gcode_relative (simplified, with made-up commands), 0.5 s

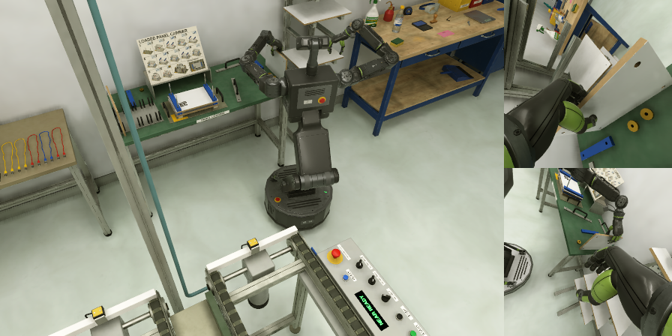R 342 -273 1168, 1 1 -100, 43 90 1, 51, tips 15 14 124, 21 79 125, 4 80 125, -13 80 121, -28 82 110. L 649 50 1023, 30 8 -95, -27 96 -1, 25, tips 15 -28 123, 21 -68 125, 4 -68 125, -13 -69 122, -27 -71 110. Base. Camera -1744 675 2442, 67 -12 -73, -19 -98 -1

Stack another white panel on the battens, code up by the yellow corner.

T1 G91 G1 X0.0 Y0.0 Z0.0 A0.0 B0.0 C0.0 S50.5
T2 G91 G1 X0.2 Y0.3 Z0.0 A0.1 B0.1 C0.0 S0.0
T2 M100 (thumb) 3.3 -27.6 -8.6
T2 M100 (index) 0.0 14.5 -3.7
T2 M100 (middle) 0.1 8.1 -2.9
T2 M100 (ring) 0.0 6.9 0.0
T2 M100 (little) -0.1 6.8 0.0
